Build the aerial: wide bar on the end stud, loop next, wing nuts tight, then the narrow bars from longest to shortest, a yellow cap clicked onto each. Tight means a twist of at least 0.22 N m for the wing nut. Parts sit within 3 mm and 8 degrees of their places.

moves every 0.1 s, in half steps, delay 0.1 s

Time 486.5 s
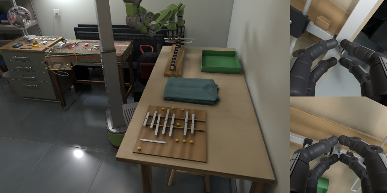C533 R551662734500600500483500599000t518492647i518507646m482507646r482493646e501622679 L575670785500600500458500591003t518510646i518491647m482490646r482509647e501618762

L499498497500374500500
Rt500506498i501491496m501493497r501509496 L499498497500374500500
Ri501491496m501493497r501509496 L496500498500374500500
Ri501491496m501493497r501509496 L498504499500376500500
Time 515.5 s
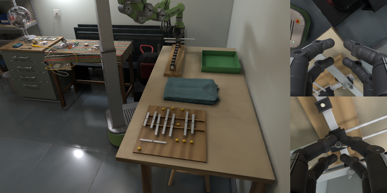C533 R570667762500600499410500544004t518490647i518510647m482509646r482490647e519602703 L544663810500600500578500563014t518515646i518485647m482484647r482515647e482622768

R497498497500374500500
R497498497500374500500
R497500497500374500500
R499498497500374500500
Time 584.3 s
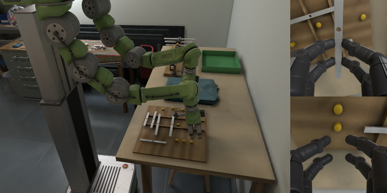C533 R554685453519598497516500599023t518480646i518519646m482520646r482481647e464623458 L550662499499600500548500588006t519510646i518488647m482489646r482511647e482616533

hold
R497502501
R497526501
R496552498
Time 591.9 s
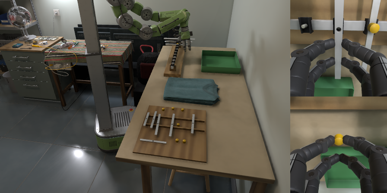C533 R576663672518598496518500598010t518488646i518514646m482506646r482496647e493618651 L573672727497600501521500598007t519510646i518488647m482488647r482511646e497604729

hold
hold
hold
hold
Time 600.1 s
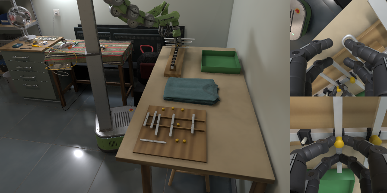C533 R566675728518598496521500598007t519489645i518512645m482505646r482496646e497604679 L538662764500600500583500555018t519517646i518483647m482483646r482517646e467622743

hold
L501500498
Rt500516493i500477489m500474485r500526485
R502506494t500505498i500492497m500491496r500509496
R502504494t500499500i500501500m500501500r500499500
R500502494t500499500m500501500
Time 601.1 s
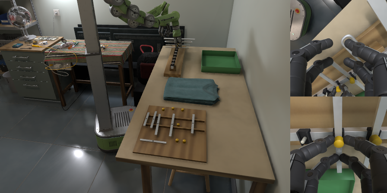C533 R567675727518598496521500598013t519486646i518515646m482508647r482493647e497605679 L538663764500600500583500555018t519517646i518483647m482483646r482517646e467622743

R496458494m500510500
R499464482t500498501i500503501
R496488468498500499500t500502501i500499501
R497502475i500497500r500498500
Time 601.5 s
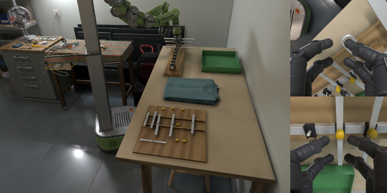C533 R567669726518598496521500598028t518478646i518522646m482518646r482482646e496606678 L538663764500600500583500555018t519517646i518483647m482483646r482517646e466622743

R498508488i500497500
R499508497
R498510499
R496510498
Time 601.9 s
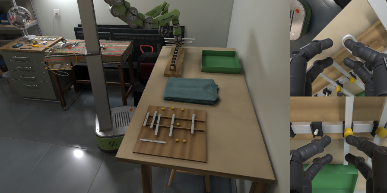C533 R567670723518598496521500598023t518481647i518519646m482519647r482481646e495608676 L538663764500600500583500555018t519517646i518483647m482483646r482517646e467622743

R497512497i500501501
R496512494i500502501
R496510494500500500500i500503502
Ri500504502
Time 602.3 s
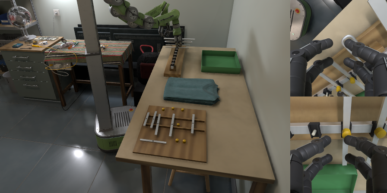C533 R567671724519598496520500598020t518481647i518517645m482519647r482480646e496607676 L538663764500600500583500555018t519517646i518483647m482483646r482517646e467622743

Ri500504502
R497506492i500504503
R498490480498498499500i500505503
R504474460498496499500 L500498494
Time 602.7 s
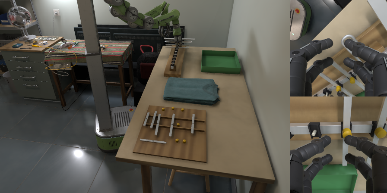C533 R567671723519598497520499598021t518481647i518518645m482519647r482480646e495608676 L538663764500600500583500555018t519517646i518483647m482483646r482517646e467622743

R513474423500492500500 L503498473
R521480387500488500500i500498499 L506496444
R523490362499488502500 L509496411
R525488357498486499500 L515496387
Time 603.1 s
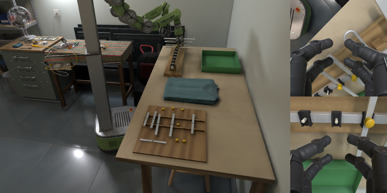C533 R569667713519598497516499599025t518481647i518522648m482519647r482480646e494613667 L539663761500600500583500555018t519517646i518483647m482483646r482517646e467622742

R524490358498486499500 L517498375
R525490361498486499500 L519498371
R525490363499488502500 L518498373
R525490363497488501500 L518498373
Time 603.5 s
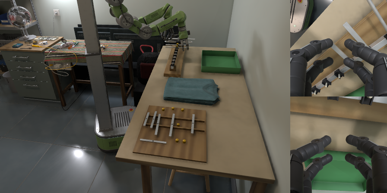C533 R575665681519598500505499600023t518481647i518520647m482519647r482480646e492618653 L542662735500600501583500555018t519517646i518483647m482483646r482517646e469623733

R524490365498486499500 L518498373
R523492371498486499500 L516498372
R517492397498490499500 L517498377
R512492429500494500500 L515496385
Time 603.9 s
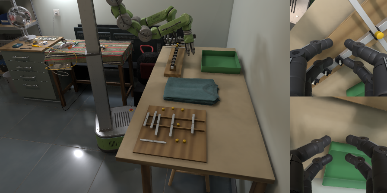C533 R579663656519598501496499600023t518481647i518520647m482519647r482480646e493619642 L546663712500600501583500555018t519517646i518483647m482483646r482517646e474621723

R504494465 L512496410
R500496489 L506498438
L502498470
R498498504498500499500
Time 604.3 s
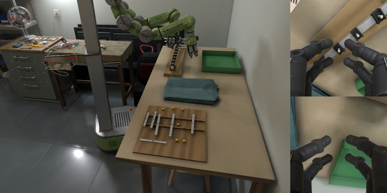C533 R582662643519598502492499600023t518481647i518520647m482519647r482480646e494618638 L550662688500600501583500555018t519517646i518483647m482483646r482517646e479617714

hold
hold
R497498501
hold
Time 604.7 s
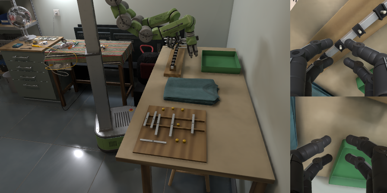C533 R582662643519598502492500600023t518481647i518520647m482519647r482480646e495618638 L550662687500600500583500555018t519517646i518483647m482483646r482517646e479617714

R497498503
R496498505 L498500504
hold
R498496504
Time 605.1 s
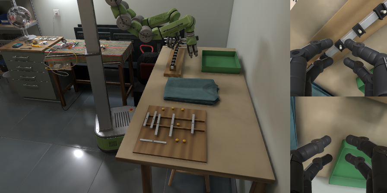C533 R582662644519598502492500600023t518481647i518520647m482519647r482480646e494618638 L550662687500600500583500555018t519517646i518483647m482483646r482517646e479617714

hold
R497498501
B501499499
B502494494
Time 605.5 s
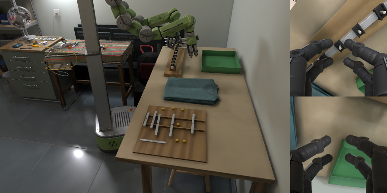C533 R582662644519598502492500600023t518481647i518520647m482519647r482480646e495618638 L550662688500600500583500555018t519517646i518483647m482483646r482517646e479617714

B504486486
B506478479
B508471472
B509464465
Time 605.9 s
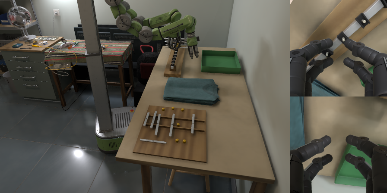C533 R583662635519598500496500600023t518481647i518520647m482519647r482480646e495618631 L552662680500600499585500552018t519517646i518483647m482483646r482517646e482617707

B511457459
B512451454
B513446449
B513443445
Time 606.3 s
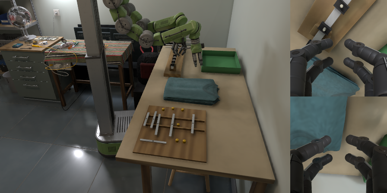C533 R584662605519598499505500600023t518481647i518520647m482519647r482480646e496618607 L558662653500600500590500544018t519517646i518483647m482483646r482517646e492617684

B514439441
B515436439
B516435437
B515435437
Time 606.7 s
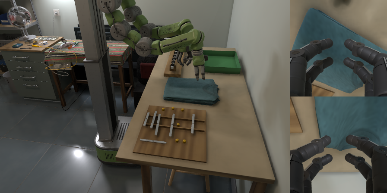C533 R577662550519598495524500597023t518481647i518520647m482519647r482480646e492618571 L560662601500600500596500527018t519517646i518483647m482483646r482517646e501617648

B515435437
L496496505 B515435439
B515438441
B514441444
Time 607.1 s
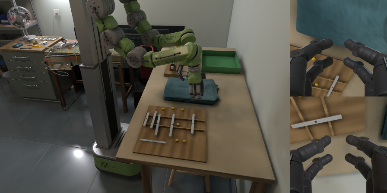C533 R561663497518598493541500591023t518481647i518520647m482519647r482480646e481618534 L554663551500600500600500509018t519517646i518483647m482483646r482517646e503617608

B513446448
B512451452
B511457458
B509462464
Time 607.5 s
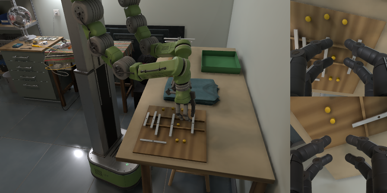C533 R540663455516598490554499584023t518481647i518520647m482519647r482480646e467618504 L541663510500600500600500494018t519517646i518483647m482483646r482517646e500617574

B508469470
B506476477
B505484484
B502492492
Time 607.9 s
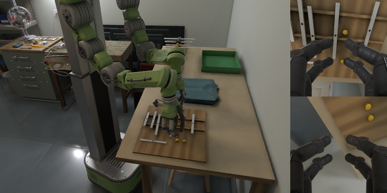C533 R524662433515598489562499579023t518481647i518520647m482519647r482480646e456618488 L530662487500600500599500485018t519517646i518483647m482483646r482517646e496617555

hold
hold
hold
hold
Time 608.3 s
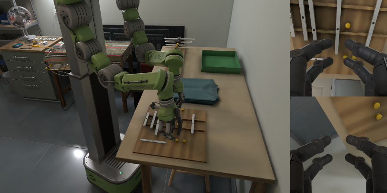C533 R522662430515598488563500578023t518481647i518520647m482519647r482480646e454618486 L529662483500600500599500483018t519517646i518483647m482483646r482517646e495617552

hold
hold
hold
hold
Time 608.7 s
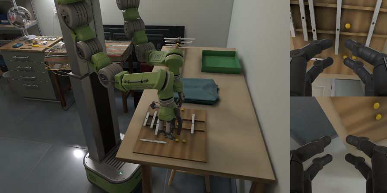C533 R522662430515598488563500578023t518481647i518520647m482519647r482480646e454618486 L529662484500600500599500483018t519517646i518483647m482483646r482517646e495617551

hold
L498524495
L492556482500502500500
L490590468500504500500
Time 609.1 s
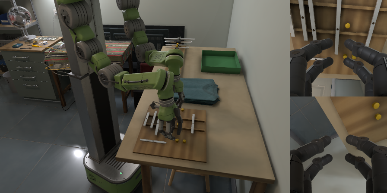C533 R522662430515598488563500578023t518481647i518520647m482519647r482480646e454618486 L529664483500600500599500483018t519517646i518483647m482483646r482517646e495617551

L488608460498506499500
L488610467
L490598476
L496570490
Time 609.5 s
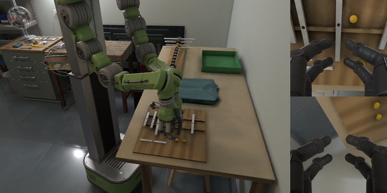C533 R522662430515598488563500578023t518481647i518520647m482519647r482480646e454618486 L526685476500600501598500480018t519517646i518483647m482483646r482517646e495615546

L498544499
L498520504
L498506504
L499500502498502499500
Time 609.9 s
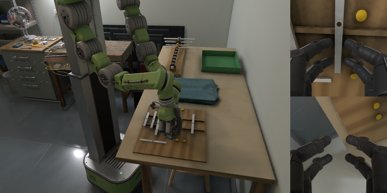C533 R522662430515598488563500578023t518481647i518520647m482519647r482480646e454618486 L526696474500600500598500480018t519517646i518483647m482483646r482517646e496612543

hold
hold
hold
hold
L498496504
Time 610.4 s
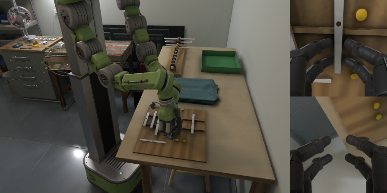C533 R522662430515598488563500578023t518481647i518520647m482519647r482480646e454618486 L526696474500600500598500479018t519517646i518483647m482483646r482517646e496612543

hold
hold
hold
R490498498501520503500 Lt500496500i500505500m500504500r500496500
R479498493501542507500 L498498504
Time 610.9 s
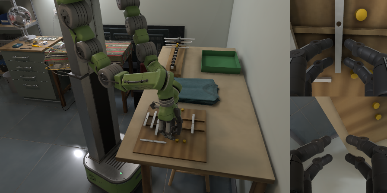C533 R522662430515598488563500578023t518481647i518520647m482519647r482480646e454618486 L526696474500600500598500479018t519517646i518483647m482483646r482517646e496612543

R466498488502564510500 Lt500496500i500505500m500505500
R458498487499580513500 Lt500496500i500505500m500505500r500496500
R455498483496590514500 Lt500501500i500501500m500505500r500496500
R455498483493592512500 Lt499500500i500501500m500501500r500500501
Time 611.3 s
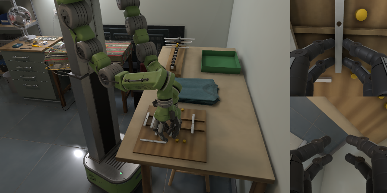C533 R516662427504599485589504546023t518481647i518520647m482519647r482480646e455617485 L526696474500600500598500479010t519513646i518487647m482487647r482514646e496612543

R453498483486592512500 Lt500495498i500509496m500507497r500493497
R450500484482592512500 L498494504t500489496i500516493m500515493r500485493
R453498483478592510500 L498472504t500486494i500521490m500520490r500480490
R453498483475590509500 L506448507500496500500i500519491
